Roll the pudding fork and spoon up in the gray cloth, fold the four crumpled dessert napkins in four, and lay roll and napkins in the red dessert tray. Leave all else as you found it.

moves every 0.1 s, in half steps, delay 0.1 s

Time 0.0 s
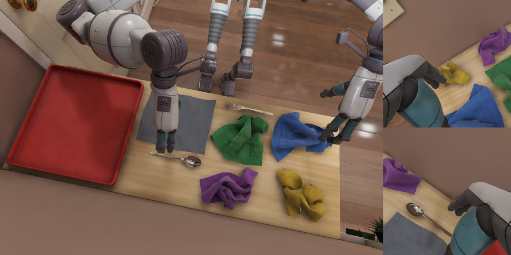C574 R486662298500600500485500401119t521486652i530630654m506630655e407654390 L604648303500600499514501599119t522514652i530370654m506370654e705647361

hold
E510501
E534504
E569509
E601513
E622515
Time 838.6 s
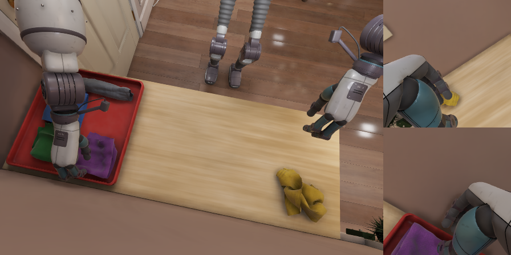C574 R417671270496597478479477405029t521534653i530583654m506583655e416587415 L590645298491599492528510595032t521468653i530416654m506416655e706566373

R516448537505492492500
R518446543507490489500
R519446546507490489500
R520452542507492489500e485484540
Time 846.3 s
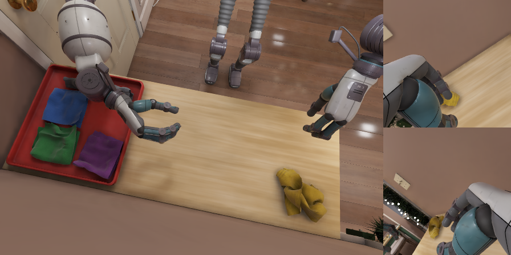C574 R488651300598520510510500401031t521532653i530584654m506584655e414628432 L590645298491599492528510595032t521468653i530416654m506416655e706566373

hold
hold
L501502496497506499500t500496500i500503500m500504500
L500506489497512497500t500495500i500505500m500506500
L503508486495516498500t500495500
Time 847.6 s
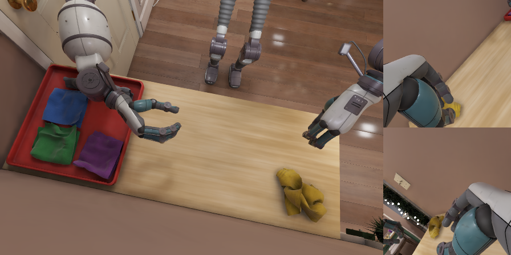C574 R489650301598520510510500401031t521532653i530584654m506584655e414628432 L591649290494599485558516580008t522455651i530427653m506426653e706567373

L503516473492534495500t499503501m500499501e498512494
L505516473491534493500e490502491
L504514471489534493500e492510490
L504516471490536495500e493526488
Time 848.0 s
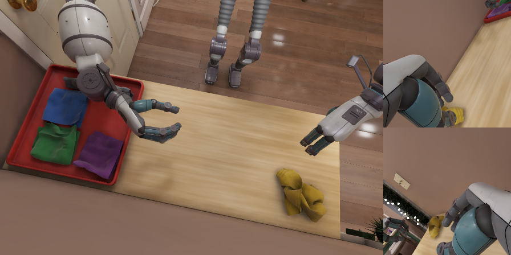C574 R489651300598520510510500401031t521532653i530584654m506584655e414628432 L592653285495598480575517564018t521461653i530423654m506423654e705569372

L504518469492536495500e495536487
L505518468491536493500e495538487
L504514469489536493500e492544484
L504516471489538493500e493546486
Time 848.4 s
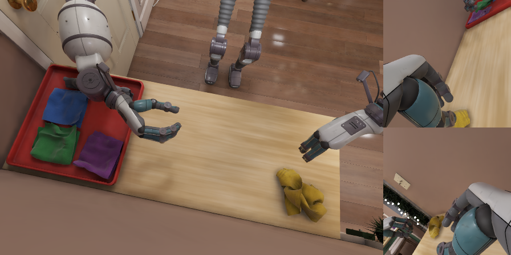C574 R489651300598520510510500401031t521532653i530584654m506584655e414628432 L593656278494597475589517543018t521461653i530423654m506423654e704575369

L504518471489538493500
L504516469489536493500
L504514469489536493500
L504516471490536495500
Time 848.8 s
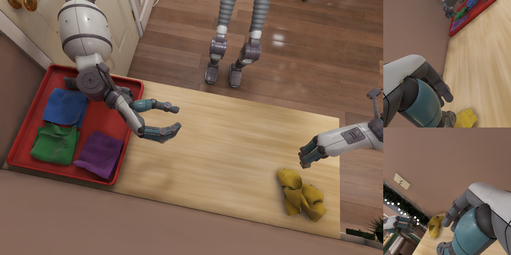C574 R489651301598520510510500401031t521532653i530584654m506584655e414628432 L594659272492595470597514517018t521461653i530423654m506423654e702585366

L505516473490534495500
L505516473491532493500e473530478
L503514473491532493500e471520479
L503512473492530495500e472518481
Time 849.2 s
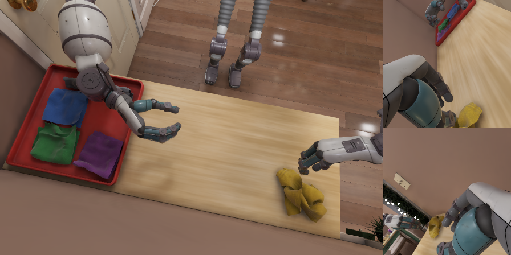C574 R489650300598520510510500401031t521532653i530584654m506584655e414628432 L595662266488593466599510493018t521461653i530423654m506423654e698594362

L502512476492528495500
L504512477492526495500
L503512480493524494500
L503510480493520494500
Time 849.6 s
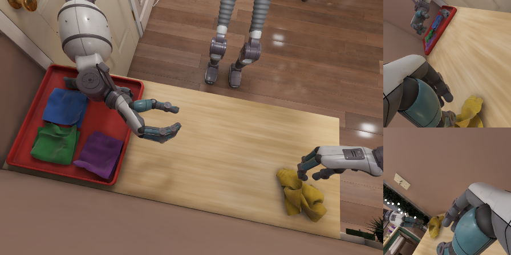C574 R489651300598520510510500401031t521532653i530584654m506584655e414628432 L595665261484592464596505472018t521461653i530423654m506423654e692598358

L502508482494518496500
L503510484494518496500
L503506486495514498500
L500504494497508499500
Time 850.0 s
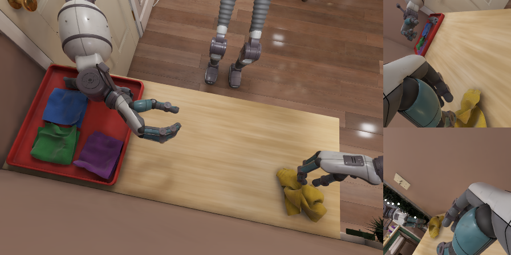C574 R489651300598520510510500401031t521532653i530584654m506584655e414628432 L596666257482591462591501459018t521461653i530423654m506423654e687601355

hold
L500500500
hold
hold
L501508496
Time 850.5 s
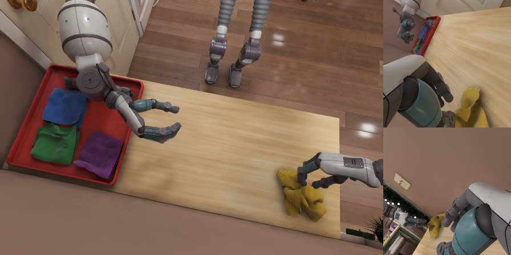C574 R489650301598520510510500401031t521532653i530584654m506584655e414628432 L596667256481590462590500456018t521461653i530423654m506423654e686601354

L500516494e492500495
L497524492
L495526491
L494532489
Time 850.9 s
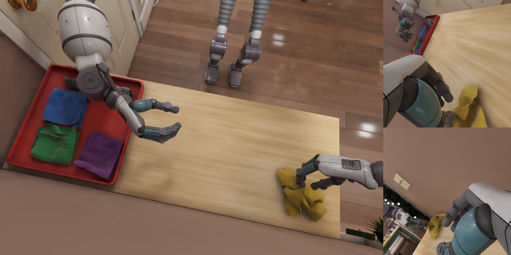C574 R489650300598520510510500401031t521532653i530584654m506584655e414628432 L596670255481590462590500456018t521461653i530423654m506423654e685601354

L496532489
L496532489
L497530491
L497526491
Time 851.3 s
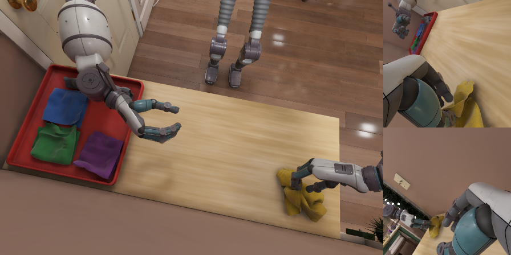C574 R489651300598520510510500401031t521532653i530584654m506584655e414628432 L595676253481591462590500456018t521461653i530423654m506423654e681606352

L497518492
L499512496
hold
hold
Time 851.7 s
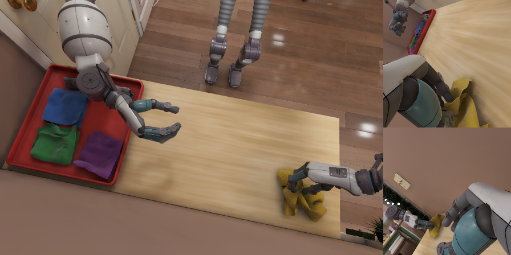C574 R489651300598520510510500401031t521532653i530584654m506584655e414628432 L594680252481591462590500456018t521461653i530423654m506423654e679608352

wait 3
Lt500497500i500503500m500503500
Lt500496500i500504500m500505500
Lt500496500i500504500
Lt500496500i500505500m500505500
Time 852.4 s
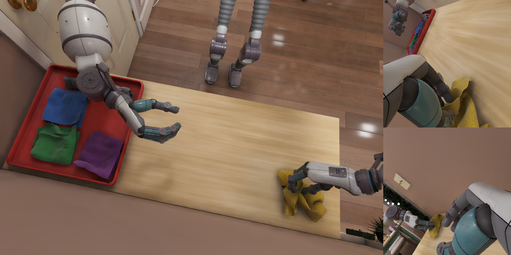C574 R489651300598520510510500401031t521532653i530584654m506584655e414628432 L594680252481591462590500456014t521459653i530425654m506425654e679608352

Lt500497500i500505500m500505500
Lt500497500i500505500m500505500
Lt500497500i500505500m500505500
Lt500496500i500505500m500505500
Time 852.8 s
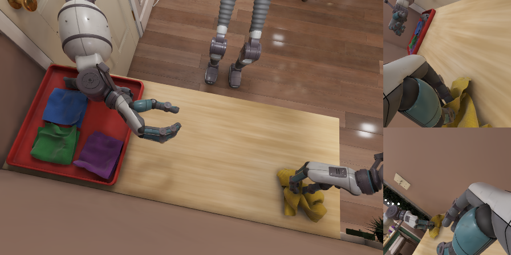C574 R489651300598520510510500401031t521532653i530584654m506584655e414628432 L594680252481591462590500456004t521455653i530431655m506431655e679608352

Li500505500m500505500
Lt500496501i500506500m500505500
Lt500495500i500506499
Lt500493500
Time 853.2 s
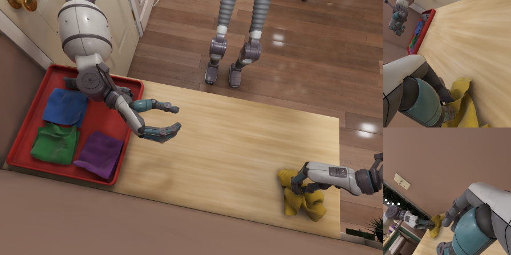C574 R489651300598520510510500401031t521532653i530584654m506584655e414628432 L594680252481591462590500456000t521454654i530435656m506437655e679608352

Lt501489497i500508497m500504498
Lt503476491i499516493m501509495
Lt505464484i498524489m501513493
Lt505461482i497527488m502514493
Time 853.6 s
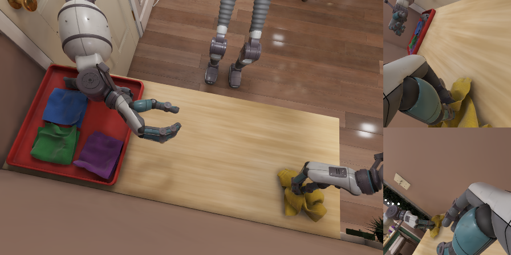C574 R489651300598520510510500401031t521532653i530584654m506584655e414628432 L594680252481591462590500456000t521453655i531436655m505438655e679608352

hold
Lm501513493
hold
hold
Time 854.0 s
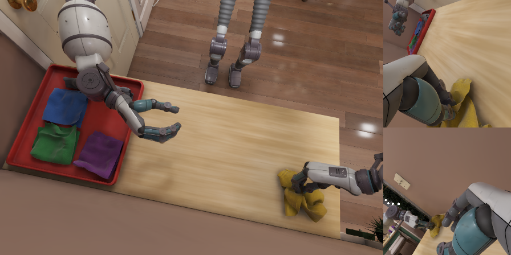C574 R489651300598520510510500401031t521532653i530584654m506584655e414628432 L594680252481591462590500456000t521453654i531439654m510437656e679608352

hold
hold
hold
L499484503501498497500e501482497
L496470508503496497500e506472500
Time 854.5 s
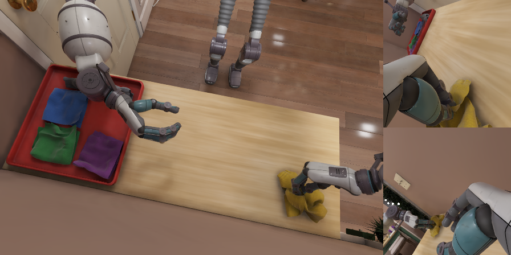C574 R489651300598520510510500401031t521532653i530584654m506584655e414628432 L594680252481591462590500456000t519452654i531442654m503439655e679608352

L495452510504494499500e511466502
L497450514506494498500e512468504
L495444515506494498500e512466504
L493446515506492498500e512466504
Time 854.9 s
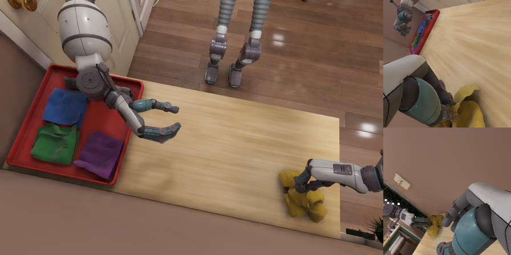C574 R489650301598519510510500401031t521532653i530584654m506584655e414627432 L594672254484592463591500459000t519452654i531442654m503439655e681602352

L490448514506490498500e513466506
L490446514508488499500e511462507
L487444516508484499500
L485440516508482499500
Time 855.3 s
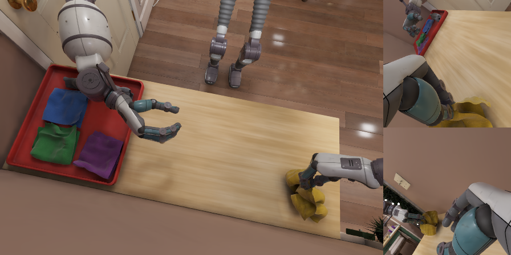C574 R489651301598519510510500401031t521532653i530584654m506584655e414628432 L592662257488593466594500465000t519452654i531442653m503439655e683595353

L483440517508478499500
L482438515508476499500
L478438516508474499500e507452508
L478440516508472499500e505444509
